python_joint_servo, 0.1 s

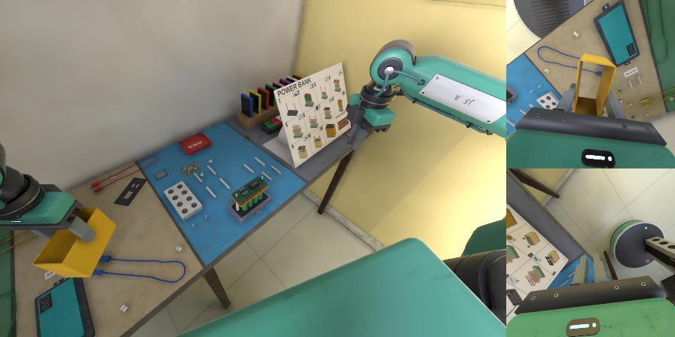R joints 100 83 -85 120 -82 102 -44, 438 -437 213, 0 0 -100, -99 14 0, 11. L joints 113 64 -104 133 -79 88 50, 411 263 180, 1 0 -100, 32 95 0, 54. Torso joints 590. Base. Camera 129 -27 559, 65 -23 -73, -33 -94 0
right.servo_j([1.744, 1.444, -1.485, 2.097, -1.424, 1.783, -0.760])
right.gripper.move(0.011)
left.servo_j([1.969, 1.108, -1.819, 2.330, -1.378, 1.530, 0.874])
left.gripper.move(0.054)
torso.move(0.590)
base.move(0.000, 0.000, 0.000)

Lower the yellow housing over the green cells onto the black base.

right.servo_j([1.781, 1.444, -1.523, 2.097, -1.420, 1.780, -0.761])
left.servo_j([1.969, 0.942, -1.813, 2.293, -1.344, 1.477, 0.877])
left.gripper.move(0.048)
torso.move(0.589)
